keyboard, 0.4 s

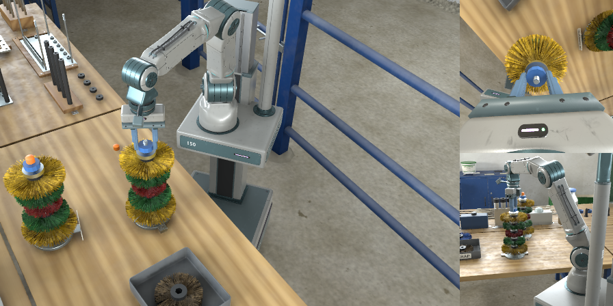R -192 853 1018, 0 100 0, -99 0 -12, 40. Base. Camera 1944, 3 65 76, 100 -5 0

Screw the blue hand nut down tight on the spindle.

> q37 z13
